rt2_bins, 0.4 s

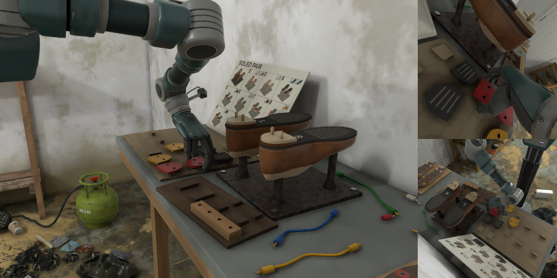R 480 -23 846, 0 0 -100, 18 -98 0, 66, tips 15 6 124, 24 88 126, 6 87 125, -10 40 66, -21 39 60. Base. Camera 51 -860 1226, 46 83 -32, 87 -49 0

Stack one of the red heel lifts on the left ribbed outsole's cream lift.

0 128 128 128 128 128 128 148 128 130 128 128 125 128 128 124 128 128 128 128 128 128 128 128 128 128
